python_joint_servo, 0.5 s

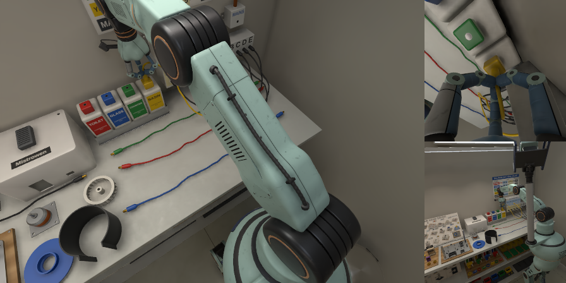R joints -7 49 48 -5 75 70, 663 66 200, 4 -6 -100, 47 -88 7, 1, tips 0 -6 130, 8 5 131, -8 5 131. Torso joints 307. Base. Head -32 58. Camera 25 173 696, 45 -28 -85, -53 -85 0
arm.servo_j([-0.124, 0.864, 0.840, -0.080, 1.311, 1.218])
arm.gripper.move(0.001)
arm.move_thumb(0.000, -0.006, 0.130)
arm.move_index(0.008, 0.005, 0.131)
arm.move_middle(-0.008, 0.005, 0.131)
torso.move(0.307)
base.move(0.000, 0.000, 0.000)
head.move(-0.557, 1.011)

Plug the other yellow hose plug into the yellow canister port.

arm.servo_j([-0.125, 0.863, 0.815, -0.080, 1.348, 1.216])
arm.gripper.move(0.018)
arm.move_thumb(0.000, -0.020, 0.132)
arm.move_index(0.017, 0.009, 0.132)
arm.move_middle(-0.017, 0.010, 0.132)
